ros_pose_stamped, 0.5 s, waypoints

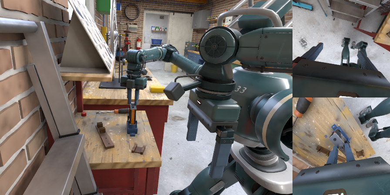R 426 -242 145, 0 0 -100, -89 45 0, 23. L 320 266 227, 0 0 -100, 0 -100 0, 110. Base. Camera 493 573 444, -15 -94 -32, -99 13 6
right_pose: {position: {x: 0.4259, y: -0.2421, z: 0.1447}, orientation: {x: 0.525, y: -0.851, z: 0.000, w: 0.000}}
right_gripper: {position: 0.0225}
left_pose: {position: {x: 0.3202, y: 0.2663, z: 0.2267}, orientation: {x: 1.000, y: 0.000, z: 0.000, w: 0.000}}
left_gripper: {position: 0.1100}
base: {forward: 0.0000, left: 0.0000, turn_left: 0.000}

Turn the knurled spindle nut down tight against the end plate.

right_pose: {position: {x: 0.4257, y: -0.2419, z: 0.1449}, orientation: {x: 0.889, y: -0.458, z: 0.000, w: 0.000}}
left_pose: {position: {x: 0.3202, y: 0.2659, z: 0.2269}, orientation: {x: 1.000, y: 0.000, z: 0.000, w: 0.000}}
base: {forward: 0.0000, left: -0.0001, turn_left: 0.000}
